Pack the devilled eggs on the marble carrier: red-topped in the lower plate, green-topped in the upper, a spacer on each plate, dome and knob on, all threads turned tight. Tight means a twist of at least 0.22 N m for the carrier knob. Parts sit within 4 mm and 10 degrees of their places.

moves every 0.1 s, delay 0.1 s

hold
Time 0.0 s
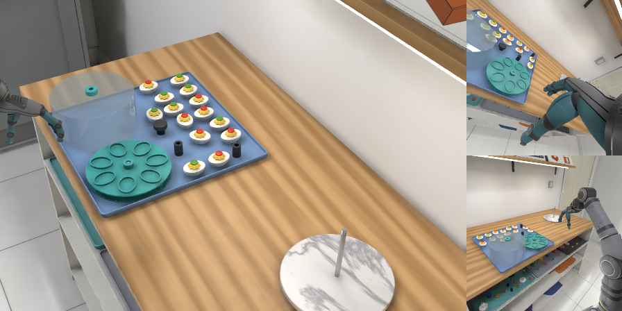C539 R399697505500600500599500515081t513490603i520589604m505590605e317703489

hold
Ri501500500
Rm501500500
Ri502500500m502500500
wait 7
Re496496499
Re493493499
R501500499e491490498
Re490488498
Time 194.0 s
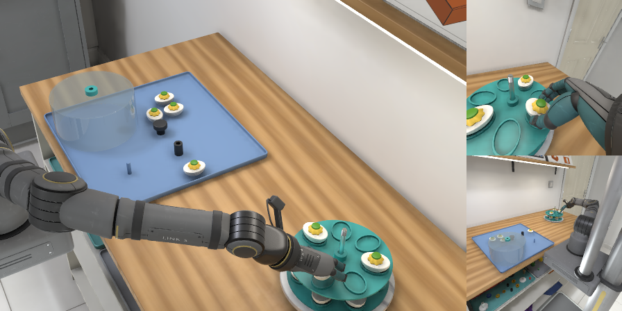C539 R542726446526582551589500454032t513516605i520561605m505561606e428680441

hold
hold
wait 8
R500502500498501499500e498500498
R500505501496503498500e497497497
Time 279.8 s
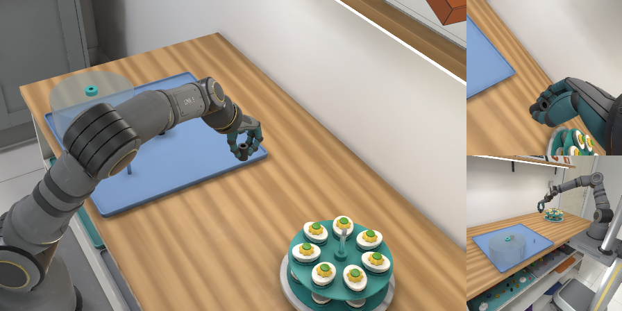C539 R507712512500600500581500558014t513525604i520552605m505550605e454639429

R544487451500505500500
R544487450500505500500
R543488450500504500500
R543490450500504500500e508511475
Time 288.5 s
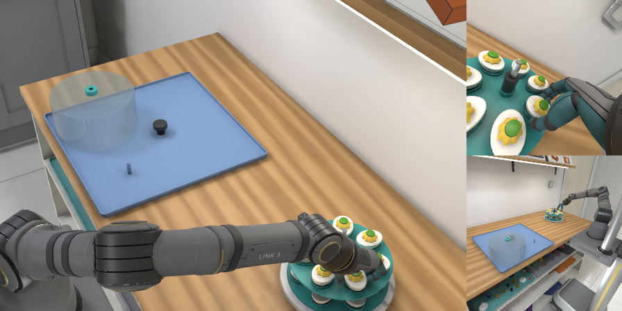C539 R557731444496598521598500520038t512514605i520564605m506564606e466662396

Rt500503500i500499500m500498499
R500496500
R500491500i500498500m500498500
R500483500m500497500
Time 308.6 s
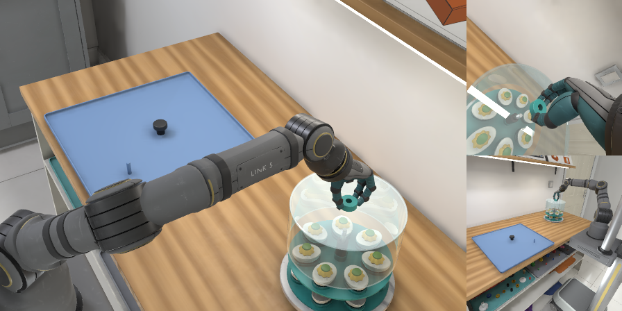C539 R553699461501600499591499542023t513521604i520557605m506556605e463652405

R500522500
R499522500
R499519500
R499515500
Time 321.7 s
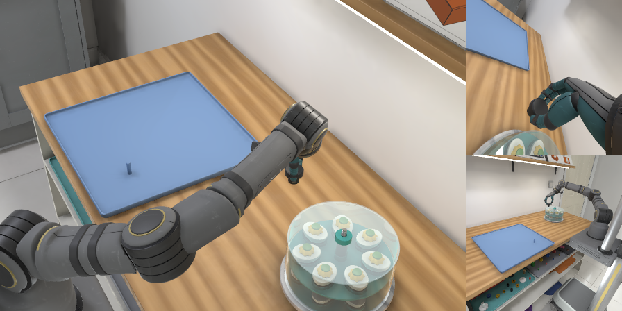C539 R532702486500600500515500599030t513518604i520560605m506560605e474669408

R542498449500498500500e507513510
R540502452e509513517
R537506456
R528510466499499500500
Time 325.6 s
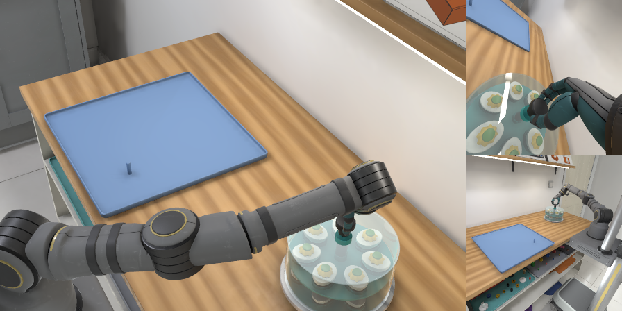C539 R553711461499600500512500599030t513518604i520560605m506560605e478678417

hold
hold
hold
R500500499500505500500
R500499499500513500500
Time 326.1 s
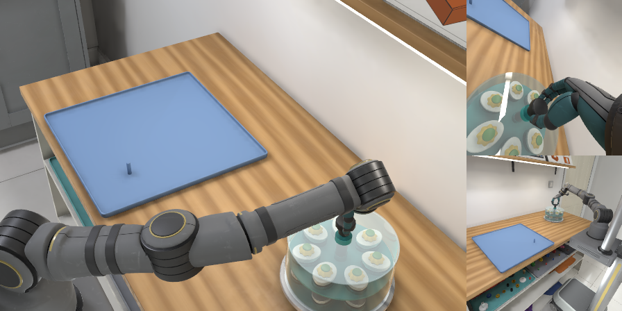C539 R553711461500600500512501599030t513518604i520560605m506560605e478678416

R500499499500530500500
R500499499500546500500
R499500499500556499500e474465460
R499500500501560499500
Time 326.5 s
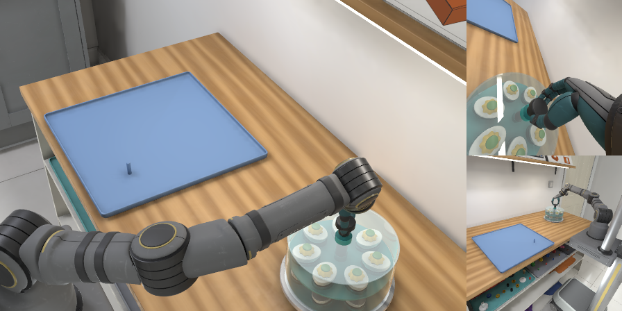C539 R553711461499600499539502592030t513518604i520560605m506560605e475674405

R499500500501562499500
R499500500501562499500
R500500500501562499500e485456537
R500500499501562499500
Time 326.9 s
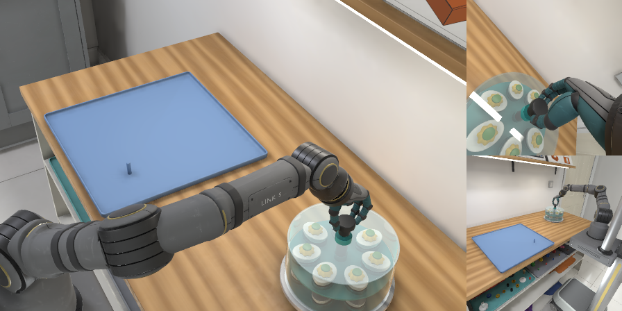C539 R552711461499600499590501544030t512518604i520560605m506560605e466658403

R500499499500563499500
R500499500500563499500e508499549
R501499500499563499500
R501499500499562499500
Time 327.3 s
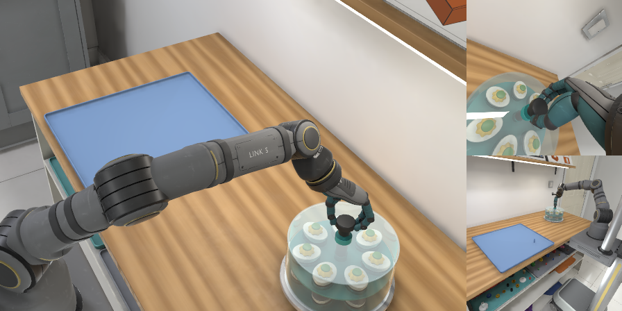C539 R552711461499600501596502474030t513518604i520560605m506560605e465650418

R501499500499559499500
R501499500499554499500
R500499500499543500500
R499499500499527500500t505518496i499493499m499493498
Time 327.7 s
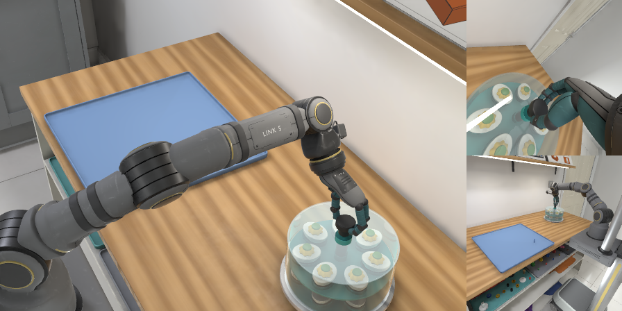C539 R553711461499600501558501418030t511517604i520559605m506560605e471660435

hold
hold
hold
hold
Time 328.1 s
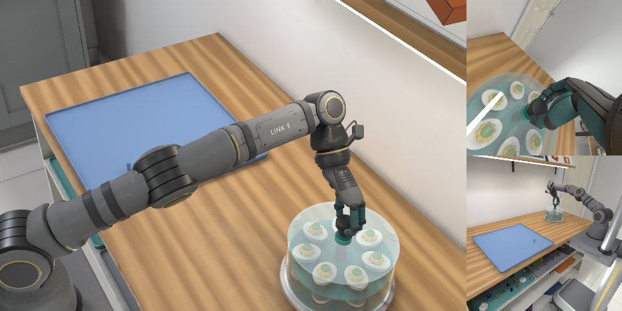C539 R552711461499600501537501407030t513517604i520560605m505560605e473668443

R501500500500499500500t502514497i499493498m500494498
R501500500500497500500t501505499i500497499m500498499
R501500500500493500500t500499500i500501500m500501500
R501500500500486500500t500499500i500501500m500501500
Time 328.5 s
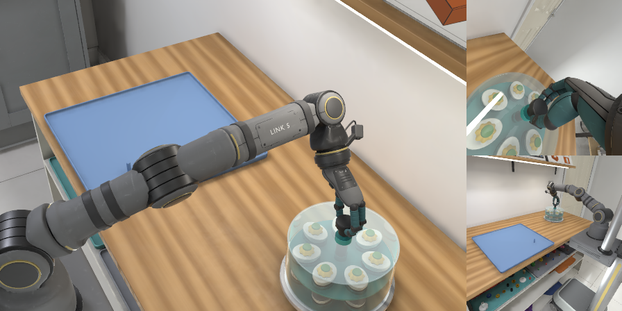C539 R552711461500600500539500408031t513517604i520561605m505560605e473668443

R501500500500470500500t500499500i500502500m500502500e492467463
R500500499500455500500t500498500i500502500m500502500
R499499499501444500500t500495500i500506500m500505500
R498499499501440500500i500505500
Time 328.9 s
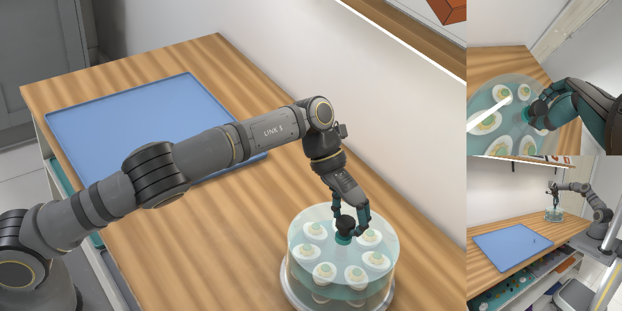C539 R553711461500600500569500428037t514513605i520563605m505563605e471659433

R498499500501439500500t499497500i500503500e482480449
R498500500500439500500t499500500
R499499500500438500500
R500499500501438500500m501500500e502521451
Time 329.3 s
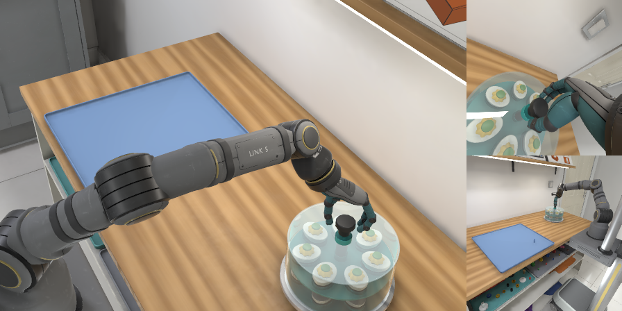C539 R552711461499600499600501491044t513511605i520567605m505567605e465650416

R501498500501438500500t500501500
R502498499502439499500
R502498498502439499500e522555479
R502499498502439500500
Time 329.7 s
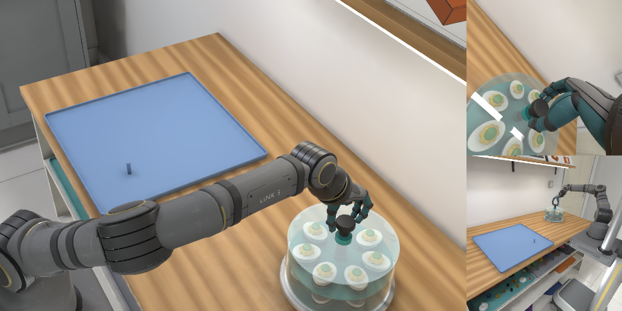C539 R552711461499600498581502559043t513511605i520567605m506567605e467659402

R501500498501442500500
R501501499501446500500
R500501501501457500500
R499501501501474500500
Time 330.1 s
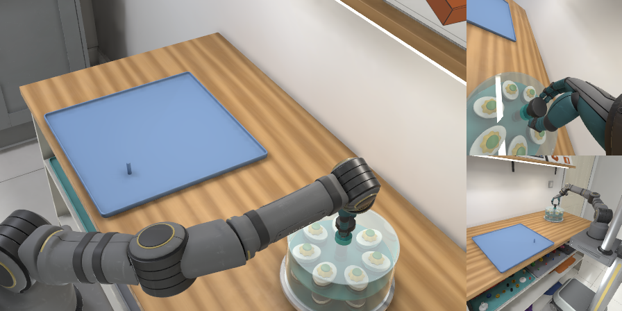C539 R553710460500600499528501596043t513512605i520567605m506567605e475675406

hold
hold
hold
hold
R500500500500501500500t500503500i500497500m500497500
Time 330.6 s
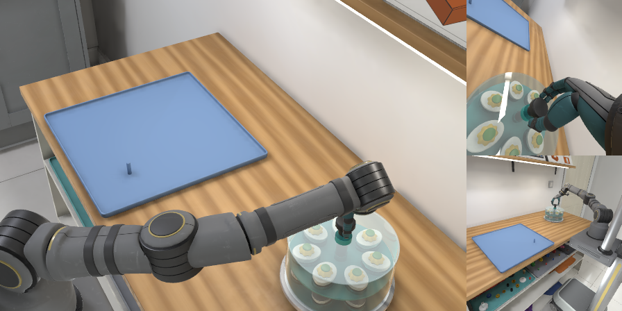C539 R553711461500600500512500599043t513512605i520567605m506567605e478678415

R500500500500503500500t500505500i500495500m500495500
R500500500500507500500t500505500i500495500m500495500
R500499500500513500500t500505500i500495500m500495500
R500499499500529500500t500504500i500495500m500495500e488489463
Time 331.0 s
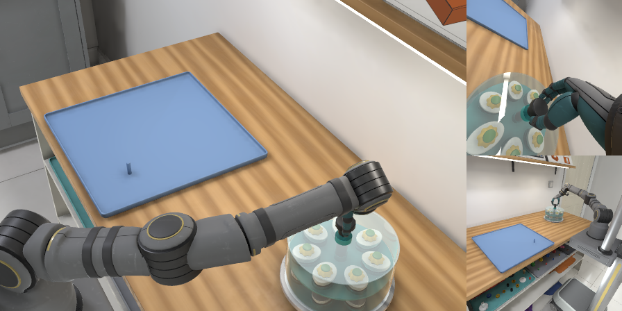C539 R553711461500600500517500599034t513516605i520562605m506562605e478677413

R500499499500545500500i500499499m500498499
R499500499500556500500t501509498i499496499m499496498
R499500500501560500500t502516496i499493498m499494497e474453484
R499501500501561500500t502516496i499492499m499493498
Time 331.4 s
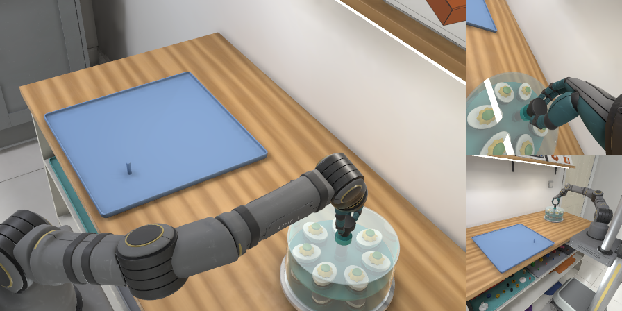C539 R553711461499600499563502578031t512517605i520561605m505561605e472670401

R499500500501561499500t502517496i499491498m500492498e480449524
R500500500500561499500t503516496
R500500500500562499500
R500500500500562499500e500485549
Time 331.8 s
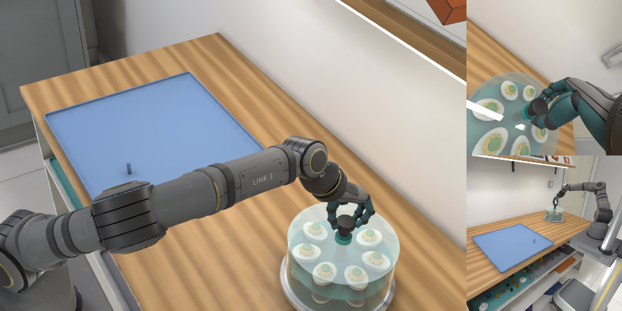C539 R552711461499600500598501518030t511518604i521561605m505561605e465654406

R501499500500563499500
R501499500499563499500
R501499500499562499500
R500499501499557499500
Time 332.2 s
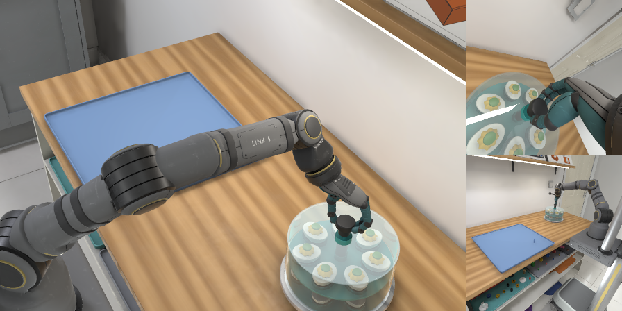C539 R552711460499600501585501448030t512517604i521560605m505559605e466651423

R501499501499552500500
R500499501499542500500
R500499501499527500500t505518496i499494499
R499499500499513500500
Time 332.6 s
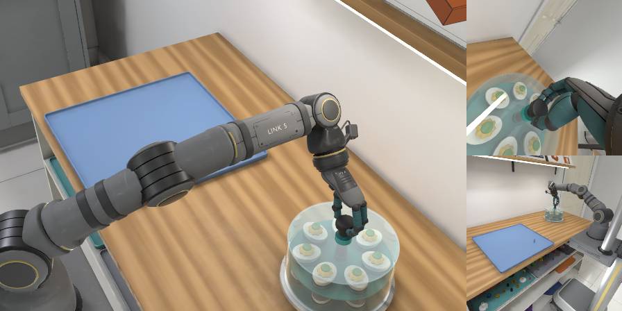C539 R553711461500600501543501410030t510517604i520559605m505559605e472663439

hold
R500500500
hold
hold
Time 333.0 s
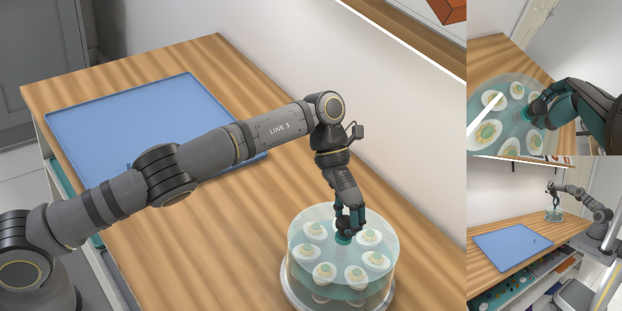C539 R552711461500600500537500407030t511517604i520560605m505560605e473668443

R501500500500499501500t505515497m500494498
R501500500500497501500t502506499i499497499m500497499
R501500500500493500500t500499500i500501500m500501500
R501500500500486500500t500499500m500501500e497481479
R500500500500470500500t500499500i500502500m500502500
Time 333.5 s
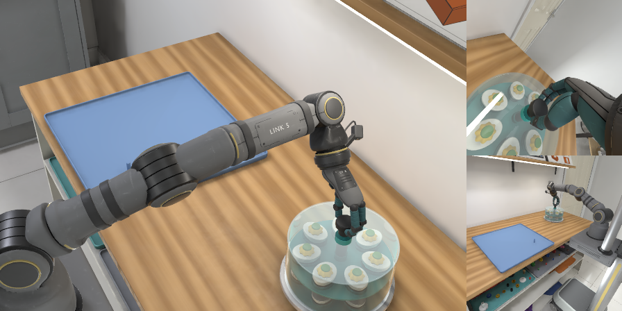C539 R553711461500600500539500408032t511516604i520560605m505560605e473667443

R500500500500454501500t500499500i500503500m500502500
R499500500500444501500t500497500i500505500m500505500e481461448
R498500500500440501500t501497500m500505500
R498499500501438500500t501497500i500503500
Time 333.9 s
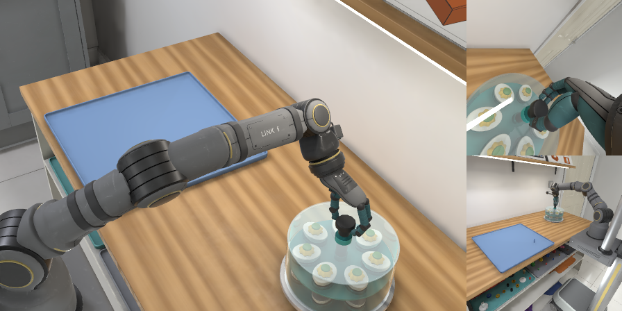C539 R553711461500600500575500434038t511513604i520564605m505563605e469655429

R498499500501438500500t501499500e486491450
R499499500501438500500t501501500
R500499500501438500500
R501498500501438499500e511536454
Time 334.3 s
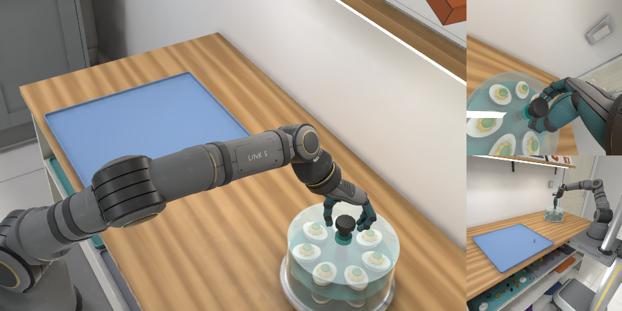C539 R552712461499600500600501500043t512511604i520566605m505567605e464650413

R502497499501438499500
R502497499501438499500
R502499498501439500500
R501500499501442500500
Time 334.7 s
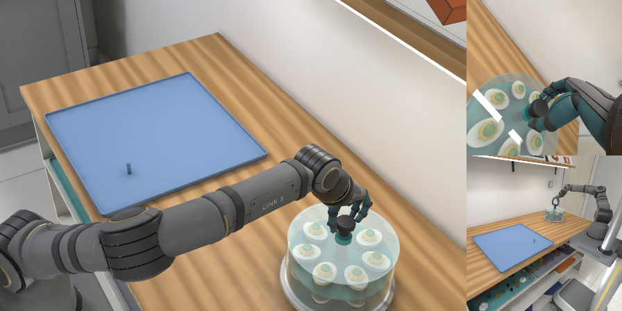C539 R552711461499600498575502566042t513512604i520566605m505567605e469663400

R501501499501446500500
R500501500501457500500
R499501501501474500500
hold
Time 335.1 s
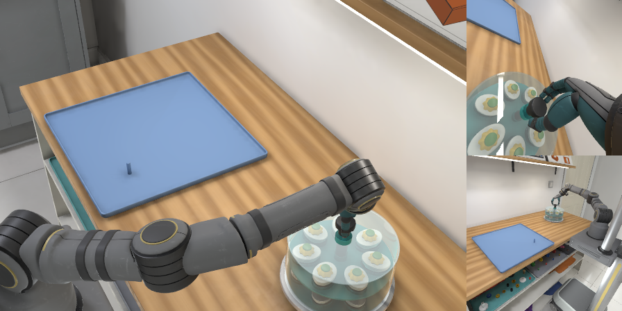C539 R553711460500600499522501598042t513512604i520566605m505567605e477676410

hold
R499500500
hold
hold
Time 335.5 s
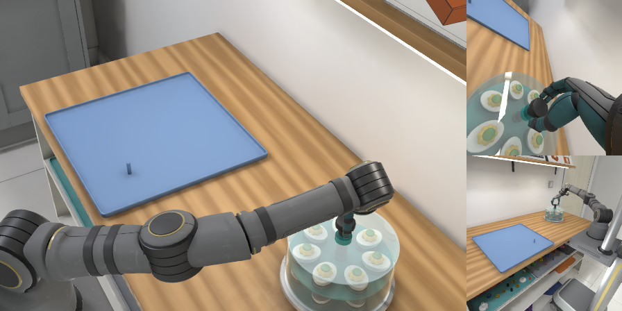C539 R553711461500600500512500599042t513512604i520566605m505567605e478677415

hold
Rt500503500i500498500m500497500
R500499500500502500500t500505500i500495500m500495500
R500499500500507500500t500505500m500495500
R500499500500514500500t500505500i500496500m500495500e495497478
R501500499500529500500t500504500i500496500m500495500
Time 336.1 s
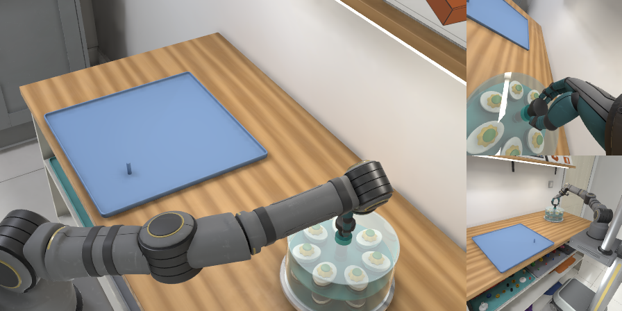C539 R553711461500600500515500599034t513515605i520563605m505562605e477677413

R500499499500544500500t500502500i500499500m500499500
R500500499500555500500t501509498i499497499m500497498
R499500500501560500500t502515497i499494499m500494498e474453484
R499501500501561500500t502516496i499493499m500493498
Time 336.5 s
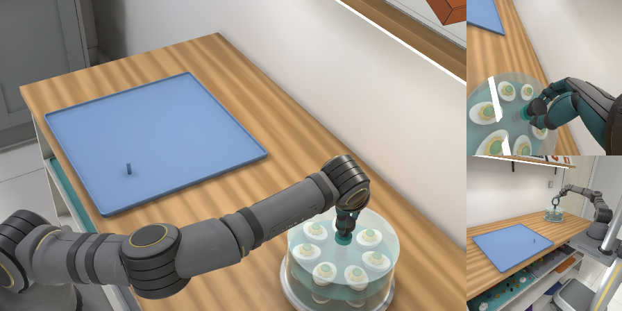C539 R553711461500600498555502583032t512517605i520562605m505561605e472670402

R499501501501562499500t502516496i499491499m500492498
R499500500501562499500t503516496e484456539
R500500500501562499500
R501500500500562499500i498491498m500491498
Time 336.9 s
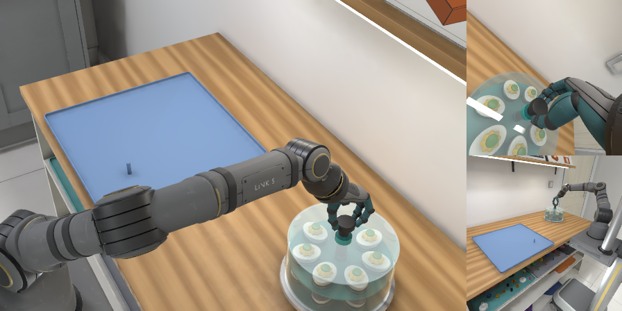C539 R552711461499600499596501526030t511518604i521561605m505561605e465653407

R501500500500562499500e509501549
R501500501499563499500
R501500501499562499500
R500499501499558500500
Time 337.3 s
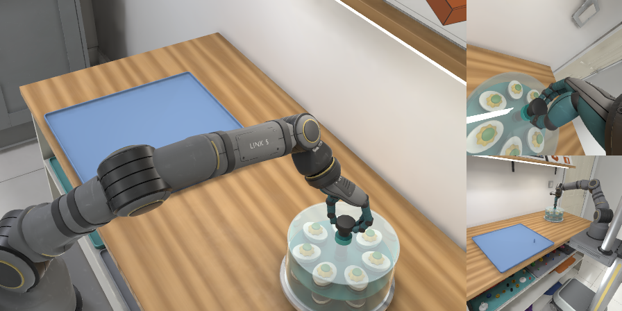C539 R552711460499600501590501456030t512517604i520560605m505559605e466651423

R501499501499553500500t504518496i499493499m500494498
R500500501499543500500
R499500501499527500500
hold
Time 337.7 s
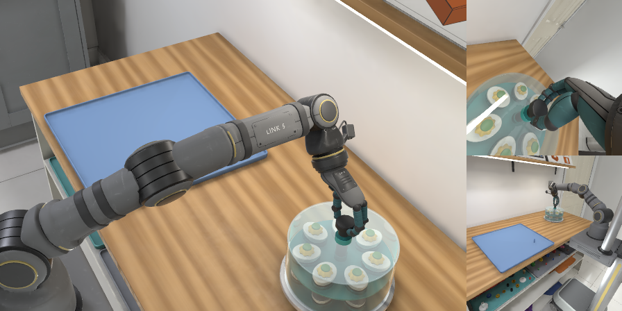C539 R553711461500600501547501412030t511516604i520559605m505559605e472663440

hold
R500500500
hold
Rt505514497i499494498m500494498
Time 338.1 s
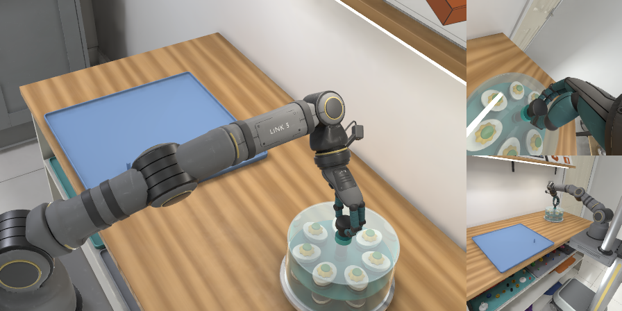C539 R552711461500600500537500407030t511517604i520560606m505560605e473668444

R500500500500499501500t502506499i500498499m500498499
R500500500500497501500t500499500i500501500m500501500
R501500500500493501500t500499500m500501500
R501500500501487500500t500498500i500502500m500502500
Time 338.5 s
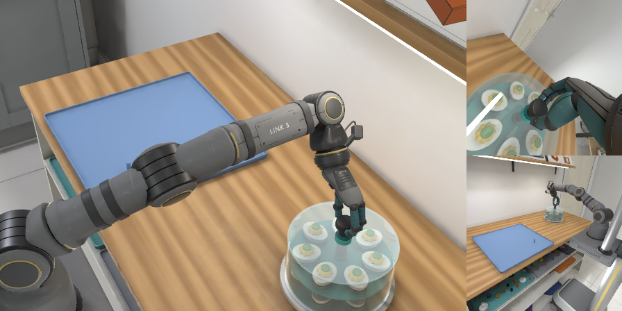C539 R553711461500600500539500408033t511515604i520561605m505561605e473667443

R500500500501472500500t500498500i500502500m500503500e492468466
R500500500500456500500t500496500i500506500m500505500
R499500500500445500500t501496500
R498499500500440500500m500503500e480467449
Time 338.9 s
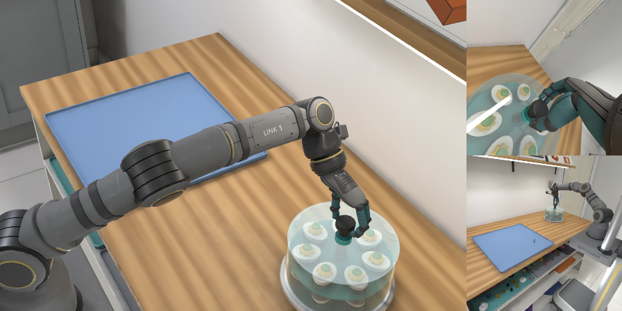C539 R553711461500600500568500427040t511512604i520565605m505565605e471658434

R498500500500439501500t501500500i500501500
R498499500500438501500
R499499500501438500500e494504450
R500499500501438500500
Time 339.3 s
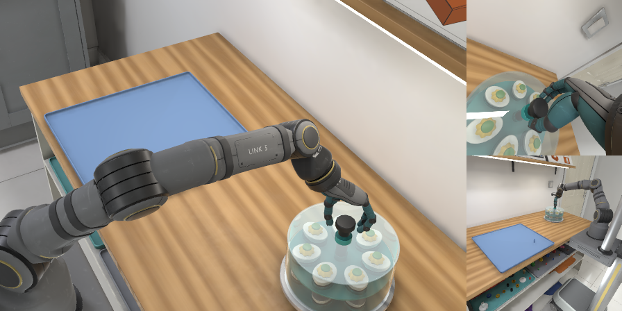C539 R552712461499600499599501489043t512511604i520567605m505567605e464649418

R501498500501438500500
R502497499501439499500e517548461
R502498499502439499500
R502499498502439500500
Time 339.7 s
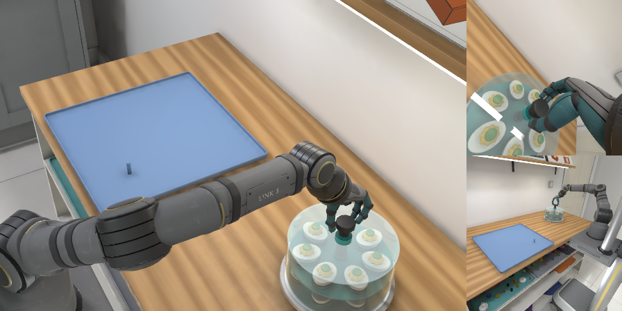C539 R552711461499600498582502557043t512511604i520567605m505567605e467658403

R502500498502441500500
R501501499501445501500
R500501500501456500500
R498501501501472500500
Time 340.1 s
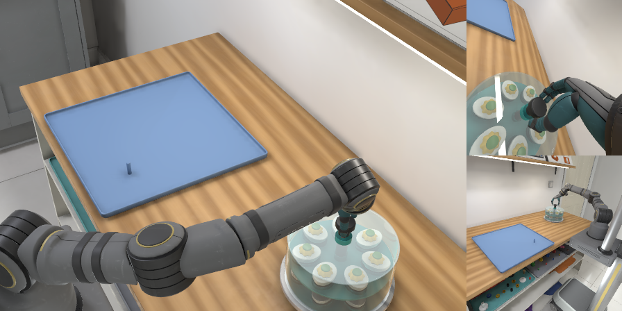C539 R553711460500600499528501596043t512511604i520567605m505567605e475674406

hold
hold
R500500500
hold
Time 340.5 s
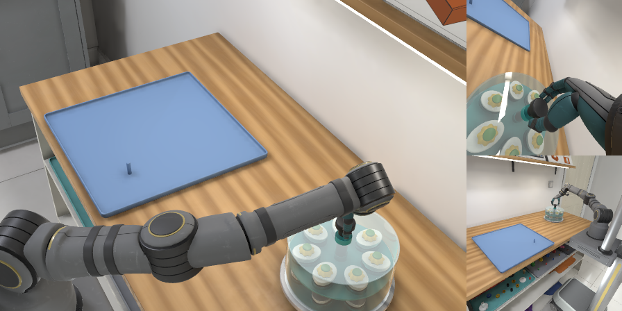C539 R552711461500600500511500599043t512511604i520567605m505567605e478677415

hold
R500500500499501500500t500503500i500498500m500498500
R500500500500503500500t500505500i500495500m500495500
R500499500500507500500t500505500i500495500m500495500
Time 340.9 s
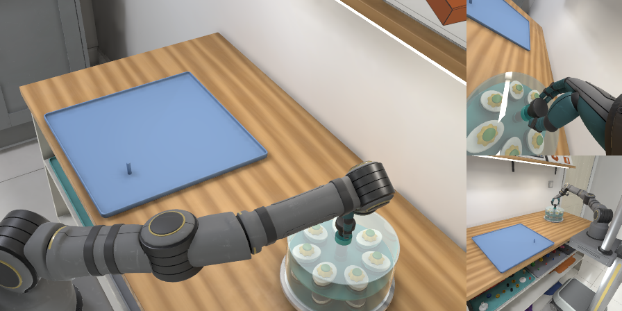C539 R553711461500600500512500599041t512513604i520566605m505566605e478677415

R500499499500514500500t500505500i500495500m500495500
R500499499500529500500t500504500i500495500m500495500e487488462
R500499499500545500500t501500500i500499500m500499500
R499499500500556500500t501506499i499497499m500497499
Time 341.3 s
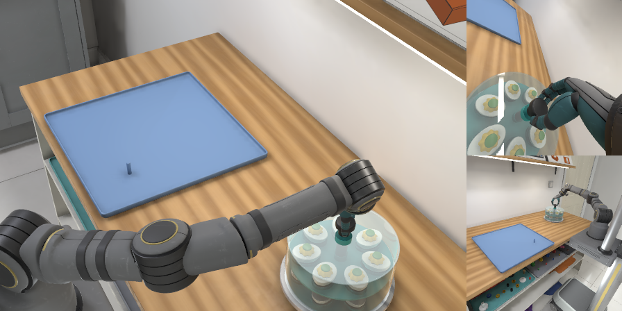C539 R553711461500600499533501594033t512516605i520561606m505561606e476675408

R499500500501560500500t502513498i499494499m500495498e473452485
R499501500501561500500t502517496i499492498m500493497
R499501500501562499500e479449525
R499501500501562499500t503516496i499490498m500492498
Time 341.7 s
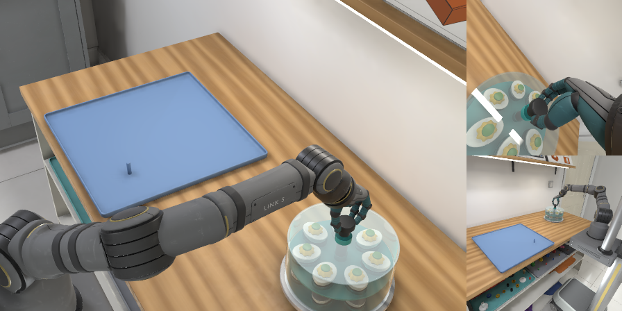C539 R553711461499600499586502551030t511518604i520561605m506560605e468661401

R500500500500562499500
R501500500500562499500t504515497m499491498
R501500500499563499500e508501549
R501500500499563499500
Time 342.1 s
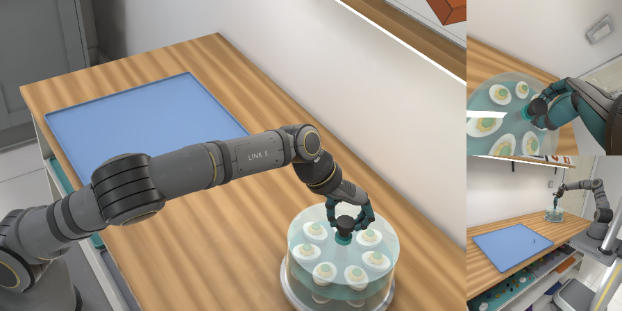C539 R552711460498600501598502482030t511518604i521561605m505560605e464649415

R501500501499562499500
R500500501499558499500
R501500501499552499500t504518496i499492498m500494498
R500500501499543500500
